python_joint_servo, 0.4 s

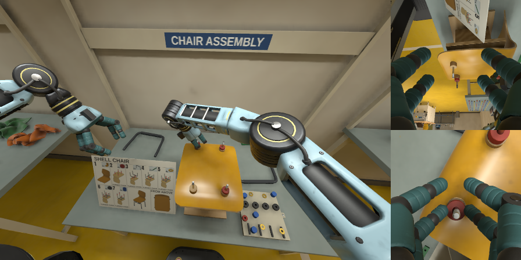R joints 94 -15 -110 51 -96 93 35, 543 22 1034, 23 -41 -88, -87 -49 0, 17, tips 19 -17 131, 19 17 131, -19 17 131, -19 -17 131. L joints 136 84 -124 110 -56 92 19, 388 307 1170, -7 -45 -89, 99 -16 0, 55, tips 19 36 131, 19 -35 131, -19 -35 131, -19 36 131. Torso joints 795. Base. Camera 136 10 1499, 72 6 -70, 8 -100 0
right.servo_j([1.645, -0.254, -1.919, 0.886, -1.681, 1.615, 0.617])
right.gripper.move(0.017)
right.move_thumb(0.019, -0.017, 0.131)
right.move_index(0.019, 0.017, 0.131)
right.move_middle(-0.019, 0.017, 0.131)
right.move_ring(-0.019, -0.017, 0.131)
left.servo_j([2.377, 1.458, -2.159, 1.913, -0.972, 1.601, 0.332])
left.gripper.move(0.055)
left.move_thumb(0.019, 0.036, 0.131)
left.move_index(0.019, -0.035, 0.131)
left.move_middle(-0.019, -0.035, 0.131)
left.move_ring(-0.019, 0.036, 0.131)
torso.move(0.795)
base.move(0.000, 0.000, 0.000)

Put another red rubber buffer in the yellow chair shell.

right.servo_j([1.622, -0.259, -1.933, 0.880, -1.693, 1.595, 0.625])
right.gripper.move(0.035)
right.move_thumb(0.019, -0.026, 0.131)
right.move_index(0.019, 0.026, 0.131)
right.move_middle(-0.019, 0.016, 0.128)
right.move_ring(-0.019, -0.016, 0.128)
left.move_index(0.019, -0.036, 0.131)
left.move_middle(-0.019, -0.036, 0.131)
